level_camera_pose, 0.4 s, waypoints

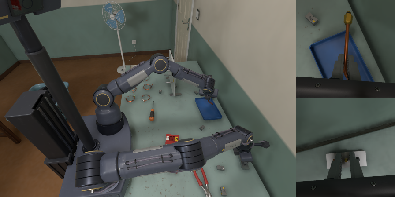R 457 805 379, 38 92 -5, -15 1 -99, 15. L 377 741 798, 31 84 44, 90 -11 -43, 7. Base. Camera 835, -4 67 74, 100 6 0
R614701345538592495485501401015 L594685450531584544590489457007 B500500500

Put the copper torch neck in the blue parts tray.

R614698345538592495485501401013 L594685450531584544590489457000
